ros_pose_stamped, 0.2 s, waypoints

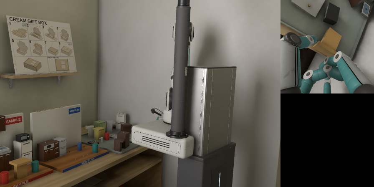R 377 -241 59, 58 5 -81, -16 -97 -17, 88, tips 0 -49 147, -14 4 121, 28 39 147, -35 48 147, 20 7 92. Base. Camera -687 1110 534, 66 -74 -14, -74 -67 3
pose: {position: {x: 0.3769, y: -0.2406, z: 0.0587}, orientation: {x: -0.947, y: 0.102, z: -0.300, w: 0.059}}
gripper: {position: 0.0880}
thumb: {thumb_x: 0.0000, thumb_y: -0.0486, thumb_z: 0.1466}
index: {index_x: -0.0137, index_y: 0.0040, index_z: 0.1211}
middle: {middle_x: 0.0284, middle_y: 0.0392, middle_z: 0.1465}
ring: {ring_x: -0.0347, ring_y: 0.0478, ring_z: 0.1467}
little: {little_x: 0.0201, little_y: 0.0069, little_z: 0.0923}
base: {forward: 0.0000, left: 0.0000, turn_left: 0.000}

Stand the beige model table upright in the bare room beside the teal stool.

pose: {position: {x: 0.3770, y: -0.2406, z: 0.0588}, orientation: {x: -0.947, y: 0.102, z: -0.300, w: 0.059}}
gripper: {position: 0.0909}
thumb: {thumb_x: 0.0000, thumb_y: -0.0508, thumb_z: 0.1466}
index: {index_x: -0.0157, index_y: 0.0050, index_z: 0.1184}
middle: {middle_x: 0.0303, middle_y: 0.0411, middle_z: 0.1466}
ring: {ring_x: -0.0344, ring_y: 0.0479, ring_z: 0.1465}
little: {little_x: 0.0199, little_y: 0.0066, little_z: 0.0935}
base: {forward: -0.0002, left: 0.0000, turn_left: 0.000}
